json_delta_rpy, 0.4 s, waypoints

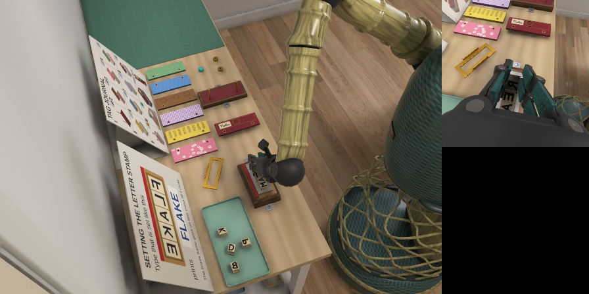R 622 112 88, 39 -58 -72, -91 -39 -17, 23. Camera 599 847 1203, 11 -57 -81, -99 -10 -6

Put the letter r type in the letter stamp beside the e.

{"arm": {"position": {"x": 0.1, "y": 0.8, "z": -5.6}, "rotation": {"roll": -1.3, "pitch": 2.8, "yaw": 0.4}, "grip": 0.12}}
